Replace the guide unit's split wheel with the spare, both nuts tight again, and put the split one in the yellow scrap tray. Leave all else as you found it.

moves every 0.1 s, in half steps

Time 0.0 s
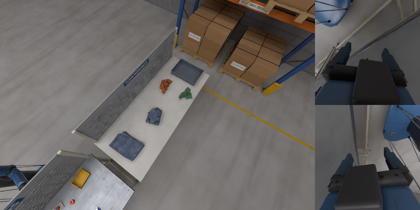C565 R168917115530594515409524534094e086879150 L226917197512599490598489514094e149881235

hold
B500501502
B500503507
B500506514
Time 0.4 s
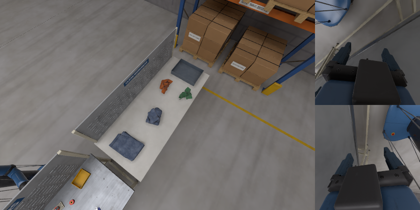C565 R170917117530594516408524532094e087879150 L226917199513599491598489515094e149881236

B500508520
B499511527
B499514534
B499517540
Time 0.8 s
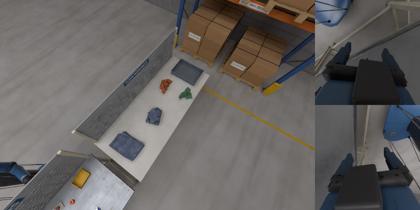C565 R179917127528594519406524524094e092879152 L228917214513599492596489524094e147881243

B499519546
B498521551
B498524557
B498526562
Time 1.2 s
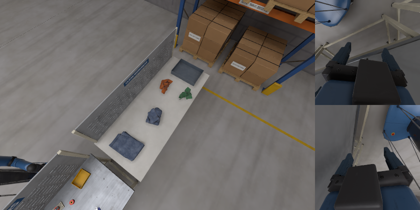C565 R194917148525594523403524508094e103879158 L227917242515599494591489540094e143881256

B498527566
B497529569
B497530573
B497531576
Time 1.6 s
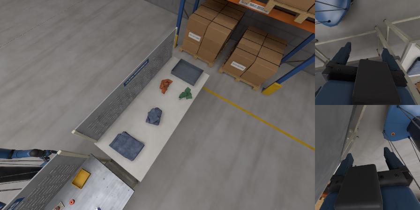C565 R207917179519594528404523486094e117879168 L219917278515599497580489559094e135881273

B497532579
B496533580
B496534581
B496534582
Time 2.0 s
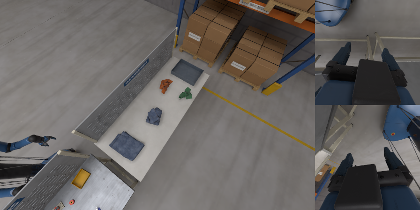C565 R214917216511594532410523463094e129879183 L200917315516599501563489577094e120881289

B497534581
B497533581
B497533580
B496532578
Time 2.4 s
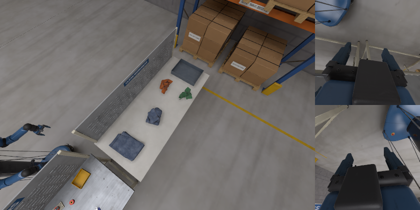C565 R211917255503594533422523441094e137879201 L173917347515599505542489590094e102881301

B497531576
B497530573
B497529570
B497528567
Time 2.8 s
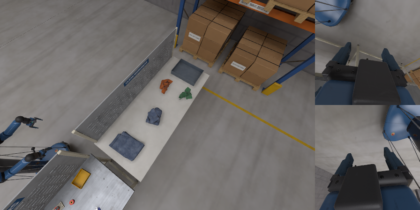C565 R200917287496594533438523425094e140879219 L142917369513599508520489597094e083881308

B498525562
B499523557
B499521551
B499519546
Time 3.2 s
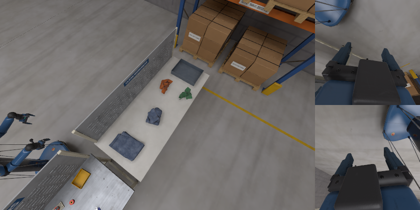C565 R187917310490594532451523416094e139879233 L116917380512599510503489599094e067881311

B499517540
B499514534
B499511528
B499509521
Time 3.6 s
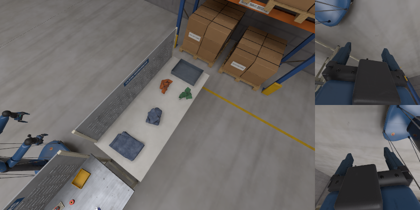C565 R178917322487594531460523411094e138879241 L100917385511599512493489599094e058881311

B500506514
B500503508
hold
hold
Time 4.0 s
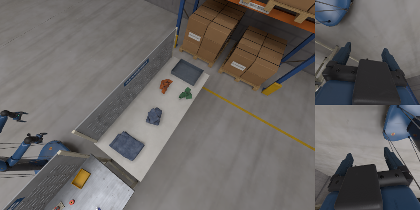C565 R176917324486594531462524411094e137879243 L097917385510599512491489599094e055881310

hold
hold
hold
R500480500502496496500 L500488502504512500500
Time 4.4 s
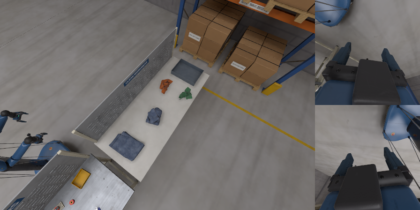C565 R176916324486594531462524411094e137879243 L097917385510599512493489599094e055881310

R502458500504490490500 L500474502510526502500
R504432502505484482500 L500464502516536504500
R506412506505478476500 L500460502518544505500
R516406515505472472500 L500456504522552507500
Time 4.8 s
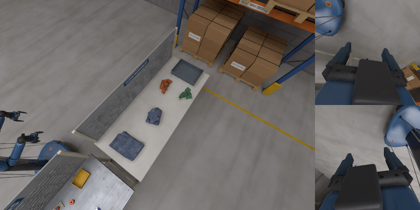C565 R177900325496594534480532408094e139880244 L097908386512597521523477594094e054881309

R531412531507470468500 L502454506524558507500
R550434552505468464500 L502454508524558511500
R566460570503468462500 L504456510526558513500
R574482578501466462500 L506458516526556515500
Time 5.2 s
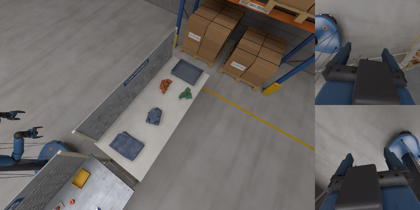C565 R189887337514591538513537408094e149882258 L098898388516593534564464568094e053880307

R578492578501466460500 L507460520527556517500
R584496571499468460500 L507464522529556519500
R588498563497468460500 L507466526529554519500
R589498545497472462500 L509470532529554521500
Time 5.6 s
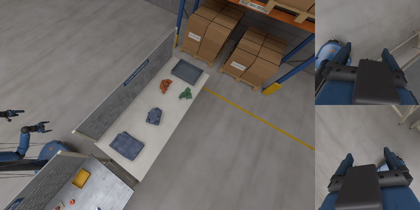C565 R208886353530586542546526415094e156881270 L100890393520587545590465527094e053881308

R583498523497476466500 L513474538531552523500
R560498490497480470500 L515480542531550525500
R533498457497484474500 L515486544531548527500
R506498430495484474500 L511490542529544525500
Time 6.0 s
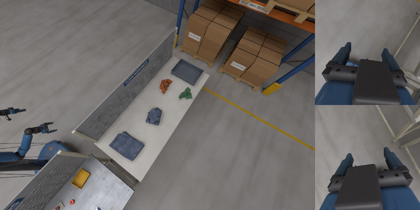C565 R219886348541579545562512423094e156881268 L103887403523579556597483484094e055881310

R487498418493484474500 L511492538525538523500
R482498433495488480500 L509494532521528519500
R487498456498492486500 L507496524514520514500
R493500480 L506500516508512508500
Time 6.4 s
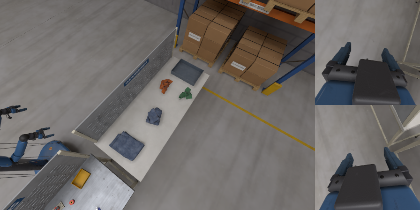C565 R216885335548574547570500428094e145881254 L105886409525575562593499463094e056881313

hold
L502500502
hold
hold
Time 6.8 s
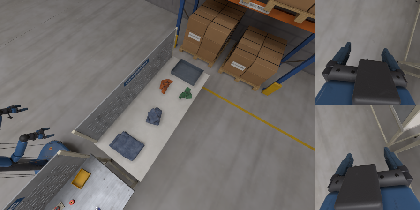C565 R216886336548574546569500428094e145881253 L105886410525574562593500462094e056881313

hold
R498498498 L498498498
L498498498
hold
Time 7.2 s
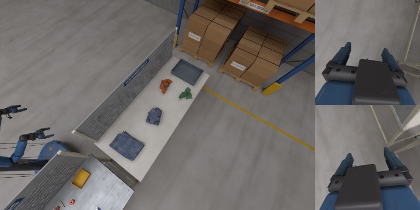C565 R216885335548574546569500428094e145881253 L105886410525574562593500463094e056881313

hold
hold
B501500500
B502500500
B504500500
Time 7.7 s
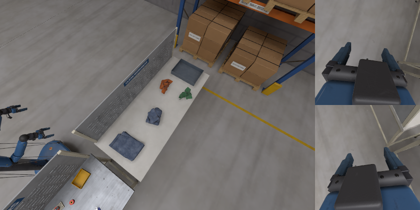C565 R216885335548574547569500428094e145881254 L105885410525574562593500463094e056881313

B505500500
B507500500
B509500500
B510500500
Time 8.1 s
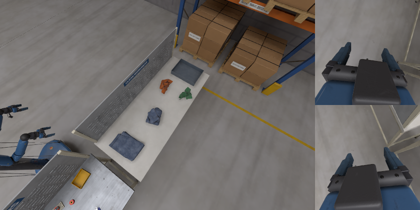C565 R218885338548574547569500428094e147881256 L107885412525574562593500463094e058881315

B511501500
B513501500
B514500500
B515500500
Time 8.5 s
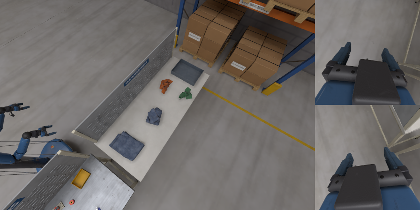C565 R221885343548574547569500428094e149881261 L110885417525574562593500463094e061881320

B517501500
B519501500
B520500500
B521500500
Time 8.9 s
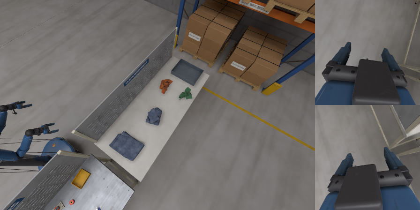C565 R225885350548574547569500428094e154881268 L114886424525574562593500463094e065881327

B523500500
B524501499
B525501499
B526501500
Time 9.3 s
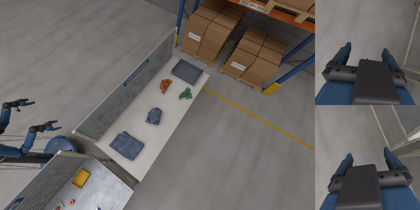C565 R231886358548574546569500428094e160881277 L120885433525574562593500462094e071881336

B528500500
B529501500
B530501500
B531501500
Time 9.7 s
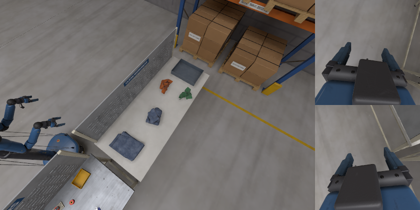C565 R238886369548574546569500428094e166881288 L127886444525574562593500462094e078881347

B533500500
B534501500
B534501499
B535501499
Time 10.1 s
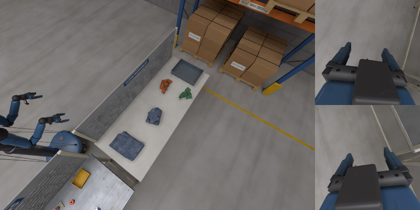C565 R246886382548574546569500428094e175881300 L135886457525574562593500462094e086881360

B536501500
B537501500
B538501500
B539501500
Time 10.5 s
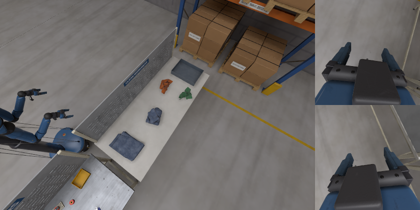C565 R255885396548574546569500428094e184881314 L144885471525574562593500462094e095881374

B539501500
B540501499
B540501499
B541501500
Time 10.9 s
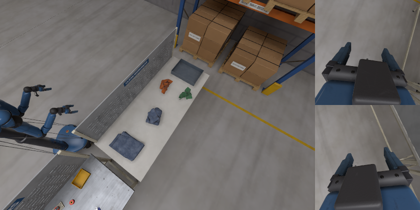C565 R265886411548574546569500428094e193881329 L154886486525574562593500462094e105881389

B542501500
B542501500
B543501500
B543501500
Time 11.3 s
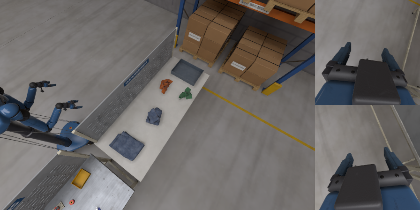C565 R275885427548574546569500428094e203881345 L165886502525574562593500462094e115881405

B543501499
B543501499
B544501500
B544501500
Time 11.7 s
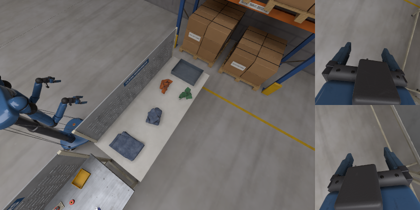C565 R286885443548574546569500428094e214881362 L175885518525574562593500462094e126881421

B544501500
B544501500
B545501499
B544501499
